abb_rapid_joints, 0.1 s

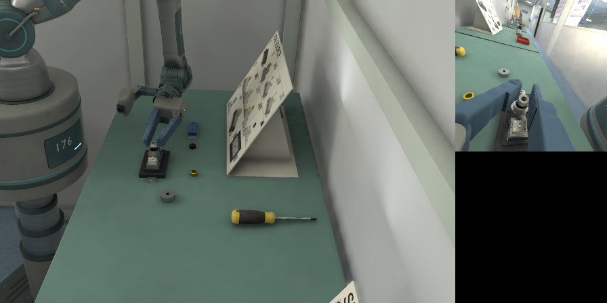R joints -45 57 119 -56 72 -4, 385 74 902, 19 -92 -35, -98 -21 1, 19. Torso joints 246. Camera 1051 -894 1601, -35 77 -53, 90 43 3
MoveAbsJ [-44.5,56.9,119.0,-56.1,72.0,-3.9], vmax, fine, tool0;
g_MoveTo 18.5;
Set_torso [246.0];

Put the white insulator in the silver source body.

MoveAbsJ [-44.3,57.5,118.7,-56.4,71.8,-3.6], vmax, fine, tool0;
g_MoveTo 13.6;
